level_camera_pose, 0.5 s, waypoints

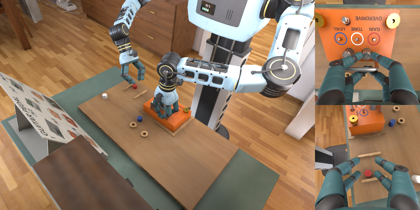R -72 585 751, 35 82 -46, -80 0 -60, 32, tips 18 -24 131, 19 24 131, -19 24 131, -19 -24 131. L 56 575 535, 0 100 2, 73 1 -68, 14, tips 19 13 130, 19 -17 130, -19 -3 131, -19 6 130. Base. Camera 665, 4 71 71, 100 -5 0
R482646438535582454420500440032t500500500i500500500m500500500r500500500 L514644384500600502573501432014t500500500i500500500m500500500r500500500 B500500500

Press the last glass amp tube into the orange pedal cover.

R482646438535582454420500439032r500501501 L514645384500600501573501432000t499480490i500529485m500528480r500473482
